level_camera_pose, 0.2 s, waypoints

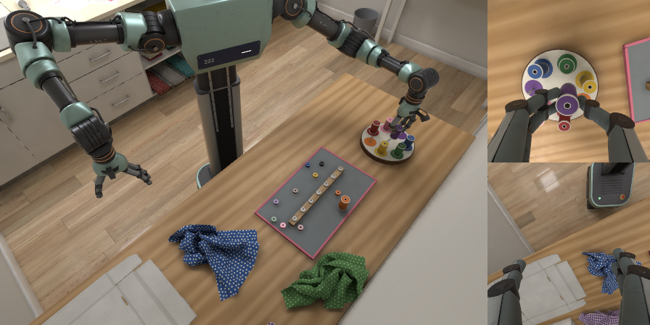R -392 785 516, 0 100 0, 93 0 36, 126, tips 0 -75 146, 12 74 147, -12 74 147. L 583 917 852, 0 100 0, -89 0 -45, 22, tips 0 20 145, 12 -20 147, -12 -19 147. Base. Camera 1056, -3 80 61, 100 3 0
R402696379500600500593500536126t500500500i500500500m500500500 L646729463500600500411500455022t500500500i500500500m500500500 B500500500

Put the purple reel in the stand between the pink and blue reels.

L655729472500600500411500455007t500487496i500511496m500510497
